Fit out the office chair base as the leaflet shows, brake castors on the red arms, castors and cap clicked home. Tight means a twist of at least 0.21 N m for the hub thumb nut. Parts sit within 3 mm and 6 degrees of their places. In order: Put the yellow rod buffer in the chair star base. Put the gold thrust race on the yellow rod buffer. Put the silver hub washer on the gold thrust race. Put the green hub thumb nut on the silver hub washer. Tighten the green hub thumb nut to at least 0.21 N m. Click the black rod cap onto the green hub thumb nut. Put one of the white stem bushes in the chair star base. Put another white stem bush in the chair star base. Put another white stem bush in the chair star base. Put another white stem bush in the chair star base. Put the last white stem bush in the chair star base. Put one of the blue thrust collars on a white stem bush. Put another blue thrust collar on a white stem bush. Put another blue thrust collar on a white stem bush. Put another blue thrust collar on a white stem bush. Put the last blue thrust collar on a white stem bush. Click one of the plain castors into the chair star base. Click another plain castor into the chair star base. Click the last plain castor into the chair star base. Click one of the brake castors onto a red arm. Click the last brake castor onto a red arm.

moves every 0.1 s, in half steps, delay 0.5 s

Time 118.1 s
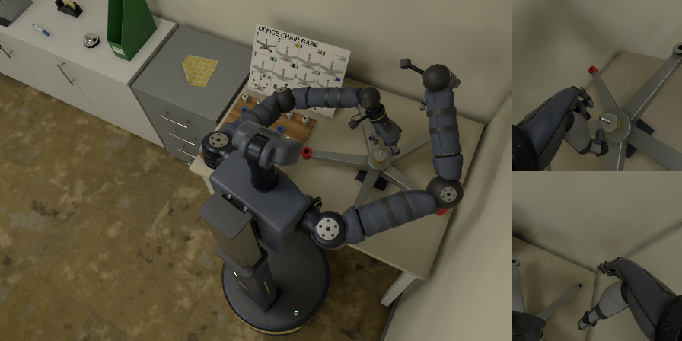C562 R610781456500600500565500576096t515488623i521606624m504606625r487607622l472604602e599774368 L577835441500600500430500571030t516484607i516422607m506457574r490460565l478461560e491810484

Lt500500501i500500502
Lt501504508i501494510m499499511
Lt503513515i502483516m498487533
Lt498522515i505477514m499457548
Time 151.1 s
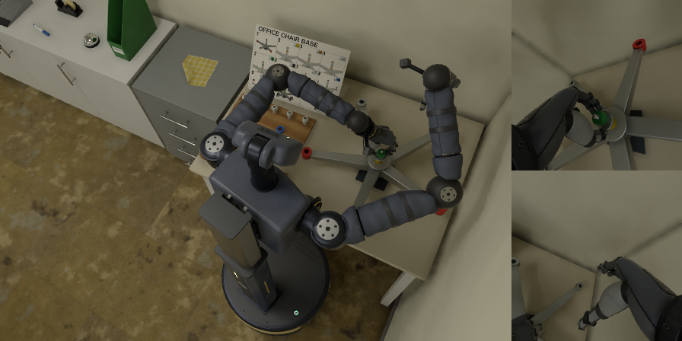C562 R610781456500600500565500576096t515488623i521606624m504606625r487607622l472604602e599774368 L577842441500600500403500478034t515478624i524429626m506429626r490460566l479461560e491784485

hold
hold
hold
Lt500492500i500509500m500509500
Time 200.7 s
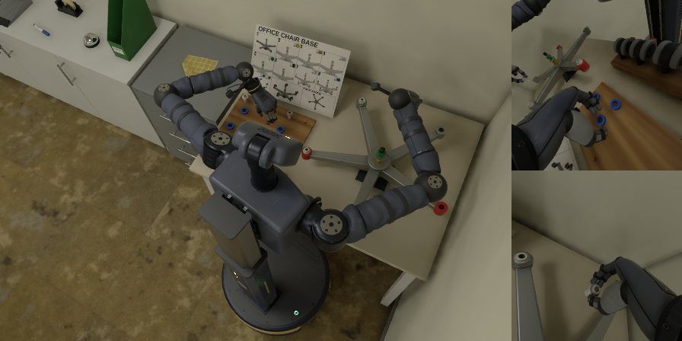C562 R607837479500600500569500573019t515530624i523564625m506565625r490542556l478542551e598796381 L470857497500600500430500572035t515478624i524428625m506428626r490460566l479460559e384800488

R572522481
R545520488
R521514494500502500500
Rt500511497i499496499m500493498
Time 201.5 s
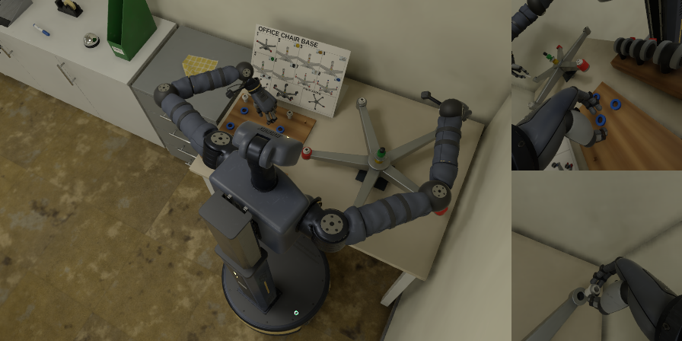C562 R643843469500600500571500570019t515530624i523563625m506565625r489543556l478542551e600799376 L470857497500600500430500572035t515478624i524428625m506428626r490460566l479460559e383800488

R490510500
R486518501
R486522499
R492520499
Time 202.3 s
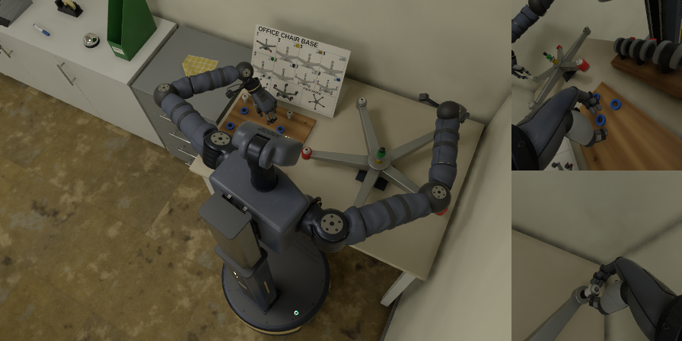C562 R640846469500600500572500570019t515530624i523563625m506565625r489543556l478542551e600800375 L470857497500600500430500572035t515478624i524428625m506428626r490460566l479460559e384800488

hold
hold
hold
R500508500
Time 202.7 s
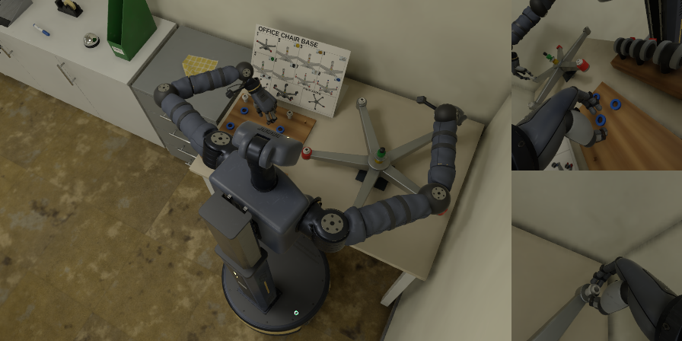C562 R640849469500600500572500570019t515530624i523563625m506565625r489543556l478542551e600801375 L470857497500600500430500572035t515478624i524428625m506428626r490460566l479460559e384800488

R500516500
R500518500
R500514500
R500508498
hold
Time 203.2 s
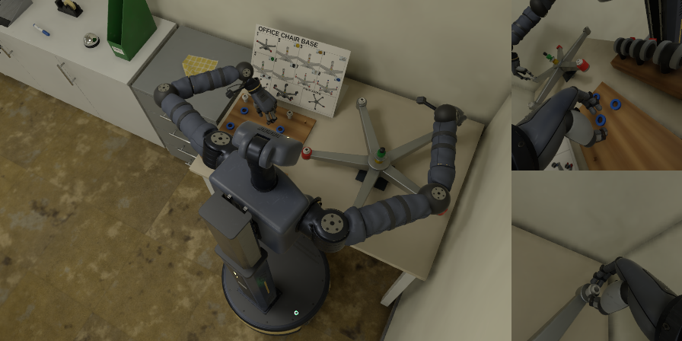C562 R640850469500600500572500570019t515530624i523563625m506565625r489543556l478542551e600802375 L470857497500600500430500572035t515478624i524428625m506428626r490460566l479460559e384800488

R502504500t501512497
Rt501514496i499494498m500492497
Rt502516495i499494498
Rt501513496i499495498m500494497 Lt500499500i500499501m500501500
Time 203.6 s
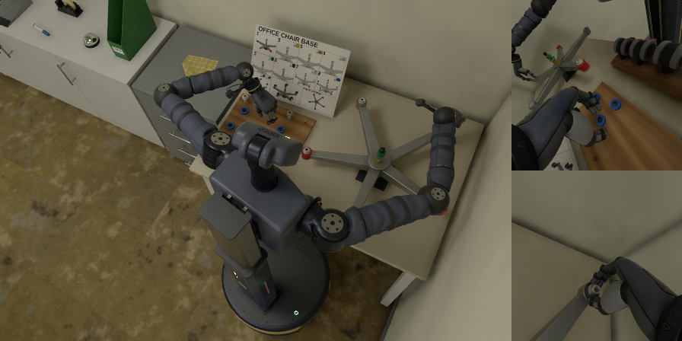C562 R640852469500600500572500570019t515529624i523563625m506565625r489543556l478542551e600803375 L470857497500600500430500572035t515478624i524428625m506428626r490460566l479460559e384800488

Rt500504499i500498500m500498500 L496494509i500500501
Rt500499500i500501500m500501500 L490490522
Rt500498500i500503500m500502500 L476490545
R500502500t500497500i500504500m500504500 L463496566t500501500
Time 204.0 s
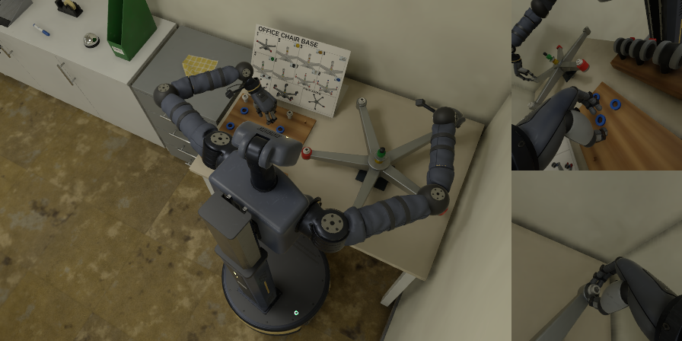C562 R640853469500600500572500570019t515529624i523563625m507564625r489543556l478542551e600803375 L470857497500600500430500572035t515478624i524428625m506428626r490460566l479460559e384800488

R500494500t500497500i500505501m500505501 L450504586
R500484500t500495500i500508501m500507501r500498503l501498504 L445510599
R500464500r501497504l500499503 L441514604
R500448500t500498500m500502500r500498506l501498506 L441516602
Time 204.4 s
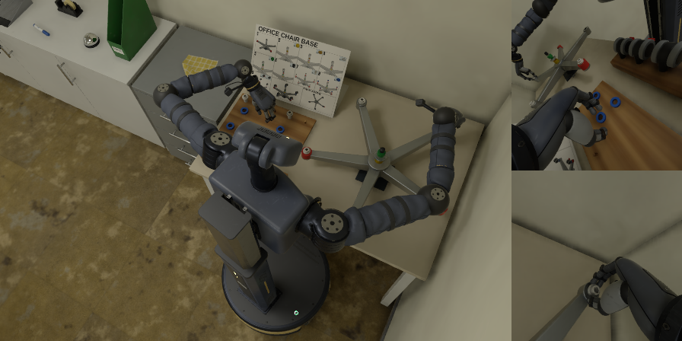C562 R640853469500600500572500570022t515527624i523563625m507565625r489543556l478542551e600803375 L467855502500600500430500572034t515477624i524428626m506429625r490460566l479460559e383800488

R500440500i501501500r500499503 L447520591
R500442500r500500502l500500502 L457522575500498502500
R500458500r500500502l500500502 L471520552
R500474500l501499502 L483514529
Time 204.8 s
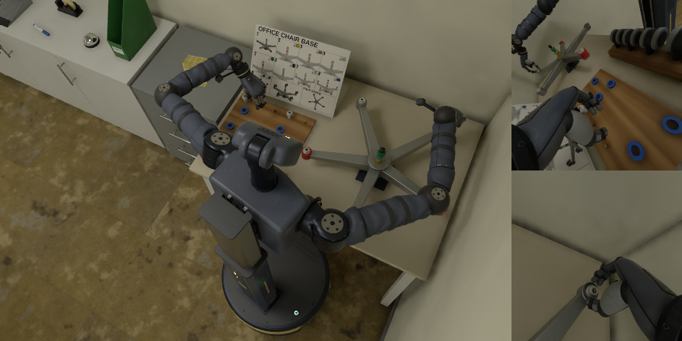C562 R640849469500600500572500570034t515522624i523571626m507572626r490541559l478540553e600801375 L456857522501600500430501572034t515478624i524428626m506429625r490460566l479460559e385801490

R500488498r500500502l501499503 L494508511
Rr500500502
Rr500500502 L500500500
hold
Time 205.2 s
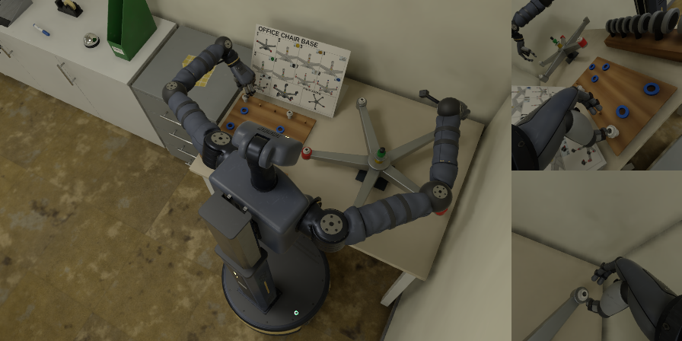C562 R640838469500600500572500570035t515522624i524572626m507572626r490540562l478540557e600796375 L447861538500600499430501571034t515478624i524428626m506429625r490460566l479460559e391804494

L500502500
L502510500
L502522500
L500538500
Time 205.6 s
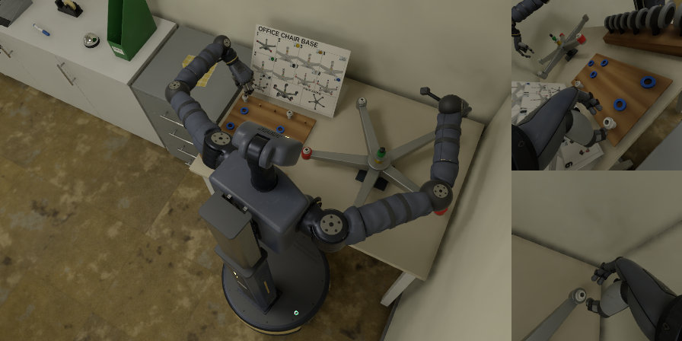C562 R640836469500600500572500570035t515522624i524572626m507572626r490540566l479539560e600796375 L446862540500600500430500571034t515478624i524428626m506429625r490460566l479460559e392805494

L500548500e509506506
L502540500
L502526500
L500514500
hold
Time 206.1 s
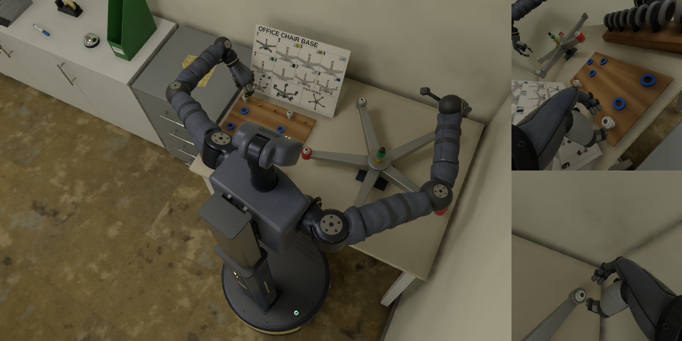C562 R640836469500600500572500570035t515522624i524572626m507572626r490540566l479539560e600796375 L446867540500600500430500571034t515478624i524428626m506429625r490460566l479460559e393806495

hold
hold
Lt500491500i500510500m500509500
Lt500488500i500512500m500512500
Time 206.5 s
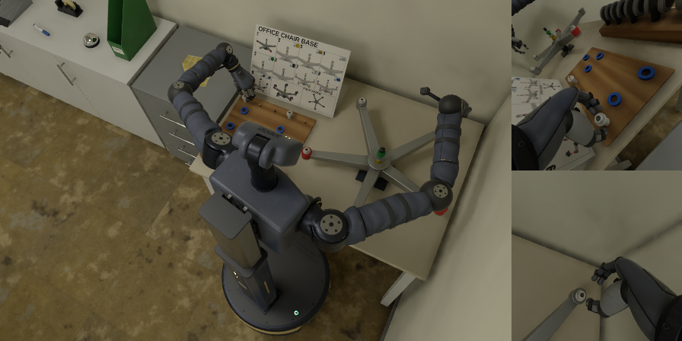C562 R640836469500600500572500570035t515522624i524572626m507572626r490540566l479539560e600796375 L447874540500600500430500571034t515478624i524428626m506429625r490460566l479460559e394807495

Lt500489500i499508499m500506500
Lt500499499
Lt501492497i499506498m500503498r500500499l500500499
Lt502485495i499510497m500508496r500500497l500500497
Lt502480494i498511497m500509496
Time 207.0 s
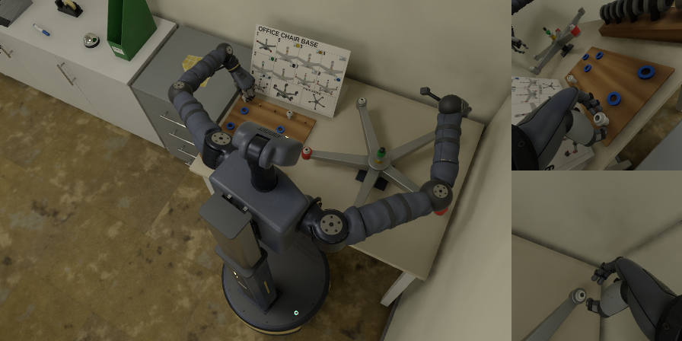C562 R640836469500600500572500570035t515522624i524572626m507572626r490540566l479539560e600796375 L447874540500600500430500571021t515472625i525436626m506436626r490460566l479460559e394807495

Lr500500497
R496494501 L500494498i498511497r500500497l501499498
R491486504 L500482498l501499498
R475476507500504500500 L502468498r500500497l501499498
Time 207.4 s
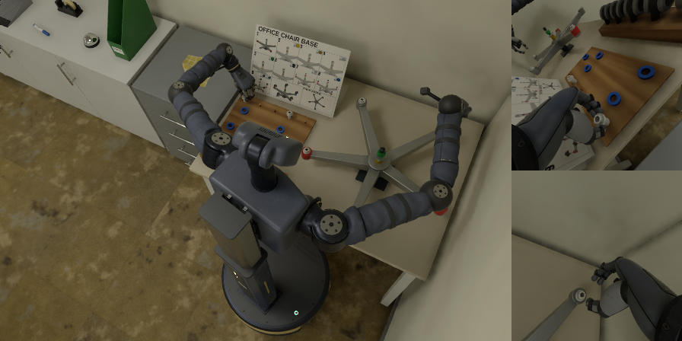C562 R640836469500600500572500570035t515522624i524572626m507572626r490540566l479539560e600796375 L447874540500600500430500571020t515472624i524437626m506437625r490460565l479460558e394807495

R453466510500506500500 L507458495r500500497l500500498
R432456516500508500500 L523448482
R412450522500512500500 L545440466r500499497l500500498
R401452524500512500500 L564438450
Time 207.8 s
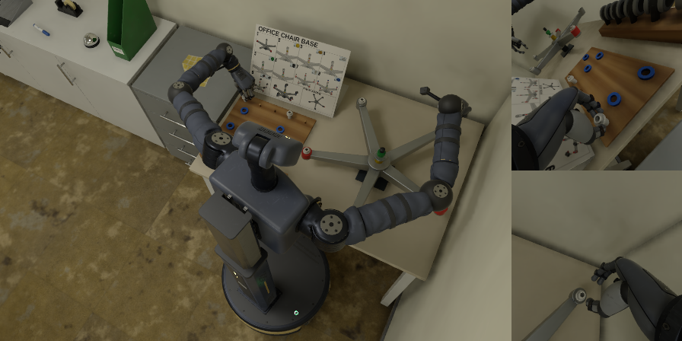C562 R639835470500600500572500570035t515522624i524572626m507572626r490540566l479539560e600795375 L447872540500600500430500571019t515471624i524437626m507437625r490460561l479460555e394807495

R395454525500512500500 L577438441
R395456525500512500500 L584440436t503481494r499499499l500499499
R393458525498512500500 L586442434
R393460525498512500500 L585444432
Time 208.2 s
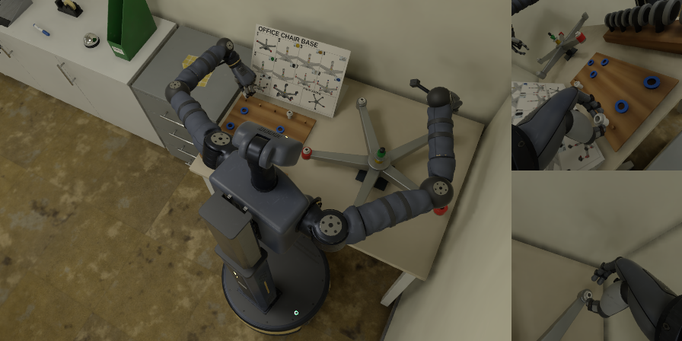C562 R626827473500600500576500565035t515522624i524572626m507572626r490540566l479539560e599791377 L451861536500600500430500571019t514471624i524437626m507437625r490460558l479460553e392804494

R391462526500512500500 L586446434r500498499e528490517
R399468524500512500500 L588448433
R412476522500510502500 L587450431500502498500
R436488516498508502500 L584458434
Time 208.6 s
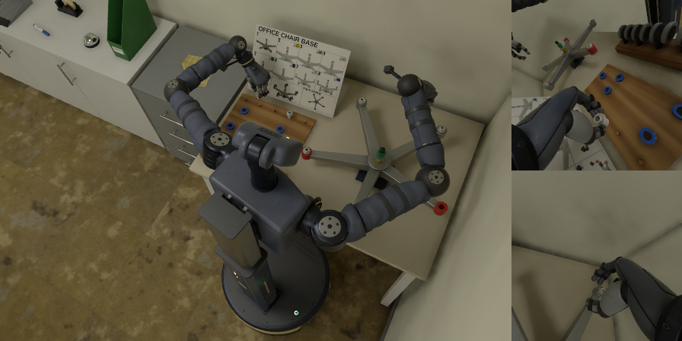C562 R600816479500600500582500557035t515522624i524572626m507572626r490540566l479539560e595784385 L471847521499600500430499571019t515471624i525437626m507437625r490459557l478458551e393802495

R457498510 L575466444
R476502504500502500500 L557480457
L537492471
L519498482
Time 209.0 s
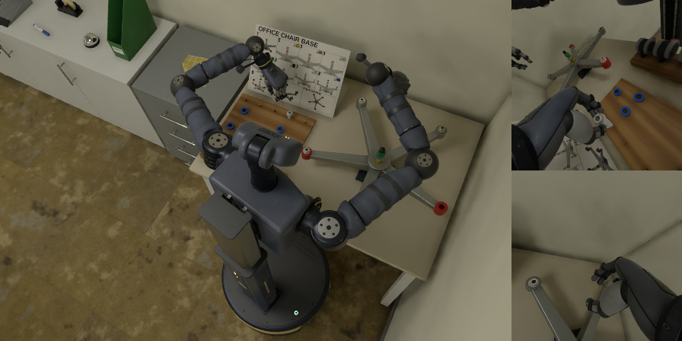C562 R582810484500600500586500551035t515522624i524572626m507572626r490540566l479539560e588779396 L487838508500600500430500572019t515471624i525437626m507437625r490457556l478458551e401801499

R500500500 L507500493
hold
hold
L500500500 B497500499
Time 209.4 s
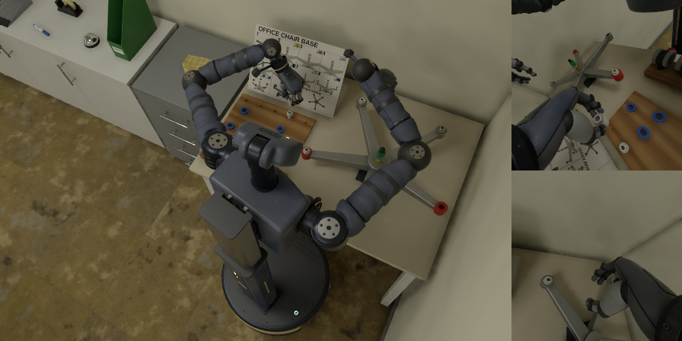C562 R576810485500600500587500549035t515522624i524572626m507572626r490540566l479539560e585778400 L499833499500600500430500572019t515471624i525437626m507437625r490457556l478458551e410801503

B489500498
B478500496
B466500493
B455500491
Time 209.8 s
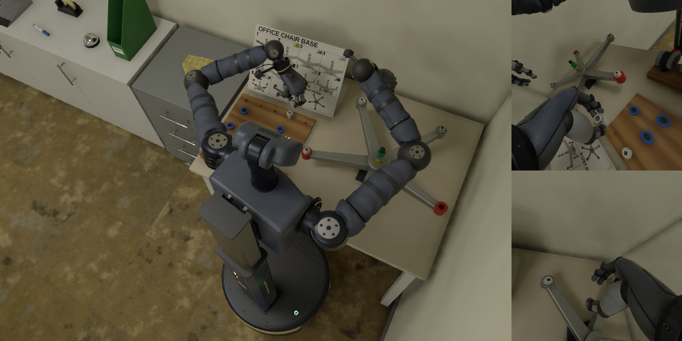C562 R576810485500600500587500549035t515522624i524572626m507572626r490540566l479539560e585778400 L500833498500600500430500572019t515471624i525437626m507437625r490457556l478458551e411801503

B446501489
B439501488
B435501488
B433501489
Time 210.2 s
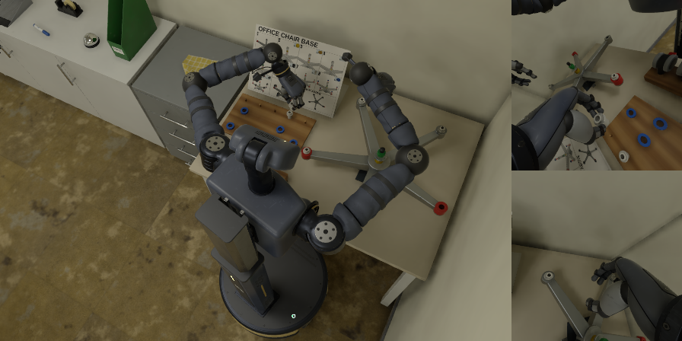C562 R571811476500600500588500547035t515522624i524572626m507572626r490540566l479539560e580778392 L495833489500600500431500573019t515471624i525437626m507437625r490457556l478458551e407801497

B433501488
B436501488
B441501489
B448500490
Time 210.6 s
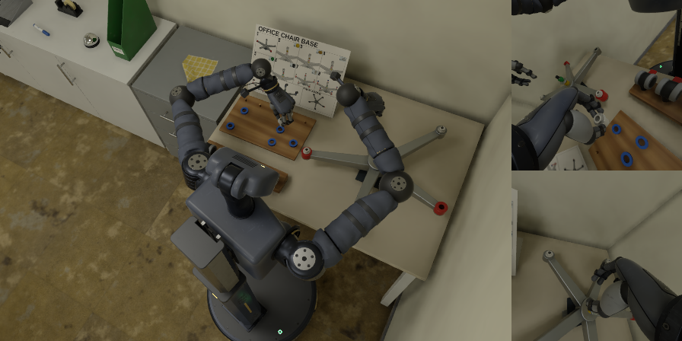C562 R557810452500600500590500544035t515522624i524572626m507572626r490540566l479539560e564778370 L482833468500600500434500575019t515471624i525437626m507437625r490457556l478458551e394801481

B456500493
B467500494
B479500495
Lt504482494i498512496 B491500497
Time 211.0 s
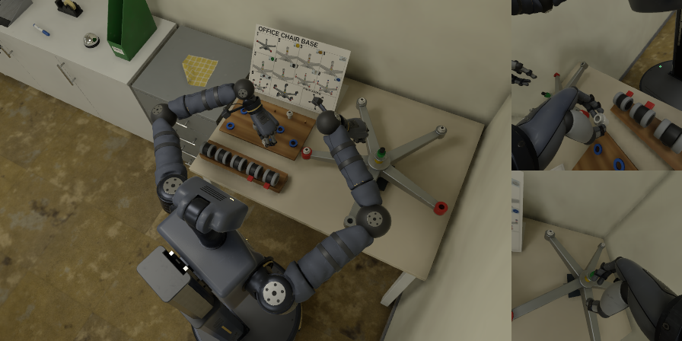C562 R543810431500600500591500541035t515522624i524572626m507572626r490540566l479539560e545778346 L469833450500600500437500577019t515471624i525437626m507437625r490457556l478458551e380801463

B502500492
B512500479
R504502501 L504502501t502484495i497510496m499506498 B521499463
R508502499 Lt501487497i497509497m499504499 B529499448
